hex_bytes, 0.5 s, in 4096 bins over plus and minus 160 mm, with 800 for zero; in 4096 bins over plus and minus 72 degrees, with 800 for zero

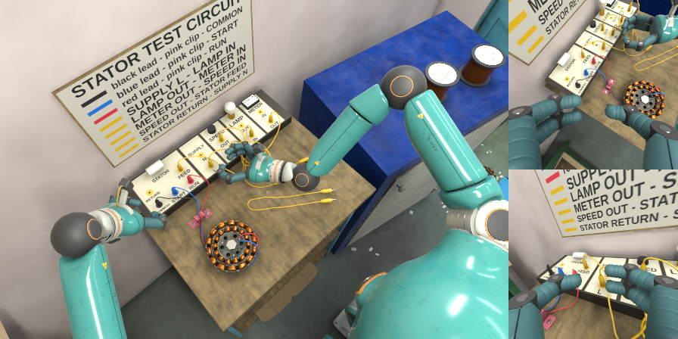R -112 829 466, -92 20 34, 37 18 91, 29, tips 0 -23 129, 12 22 131, -12 23 131. L -263 726 281, 14 86 50, 94 4 -34, 29, tips 0 24 130, 12 -23 131, -12 -22 131. Base. Camera 942, -3 88 46, 100 3 0

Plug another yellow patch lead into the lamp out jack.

80D88751CA9C63F84CC55800800800800800800800800800800800800800800800C43800800800800800800800800800800800800
